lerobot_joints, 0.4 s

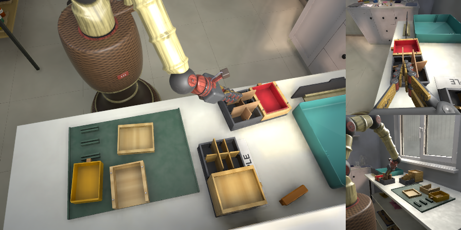R joints -7 18 44 79 77 46 52, 668 277 120, 22 73 -64, 96 -28 0, 3. Torso joints 166. Camera 939 -173 853, -40 25 -88, 55 84 -1
{"j1.pos": -7.2, "j2.pos": 18.1, "j3.pos": 43.9, "j4.pos": 79.3, "j5.pos": 77.2, "j6.pos": 46.1, "j7.pos": 52.4, "grip.pos": 2, "t1.pos": 165.7}

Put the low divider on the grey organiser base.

{"j1.pos": -7.2, "j2.pos": 18.9, "j3.pos": 44.4, "j4.pos": 78.8, "j5.pos": 77.8, "j6.pos": 45.8, "j7.pos": 51.4, "grip.pos": 0, "t1.pos": 165.7}
